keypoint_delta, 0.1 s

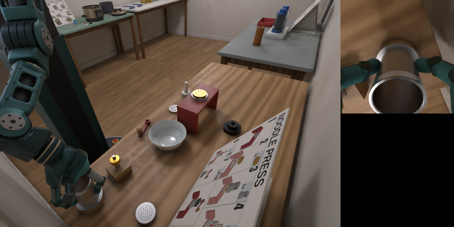R -258 462 244, 0 100 0, -100 0 3, 52, tips 0 -34 152, 30 17 152, -30 17 152. Base. Camera 526, -3 64 77, 100 5 0

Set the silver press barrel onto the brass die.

R500496500485500500515500499t500518495i478488491m521488492
